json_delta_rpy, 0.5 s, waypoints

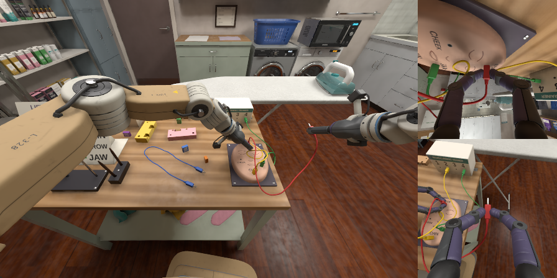R 504 -270 171, 72 19 -66, 25 -97 0, 6, tips 0 -11 146, 0 11 146. L 535 -83 50, 33 -56 -76, 84 53 -3, 5, tips 0 10 145, 0 -12 146. Base. Camera 114 10 460, 72 11 -69, 14 -99 0

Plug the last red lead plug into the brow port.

{"right": {"position": {"x": -0.2, "y": -0.1, "z": -0.1}, "rotation": {"roll": -0.1, "pitch": 0.0, "yaw": 0.0}, "grip": 0.00, "thumb": {"thumb_x": 0.0, "thumb_y": 13.8, "thumb_z": -6.3}, "index": {"index_x": 0.0, "index_y": -20.1, "index_z": -10.1}}, "left": {"position": {"x": -0.3, "y": -0.3, "z": 1.2}, "rotation": {"roll": -0.1, "pitch": -0.1, "yaw": 0.0}, "grip": 0.17, "thumb": {"thumb_x": 0.0, "thumb_y": 10.4, "thumb_z": 1.7}, "index": {"index_x": 0.0, "index_y": -6.9, "index_z": 0.1}}, "base": {"forward": 0.0, "left": -0.6, "turn_left": 0.0}}
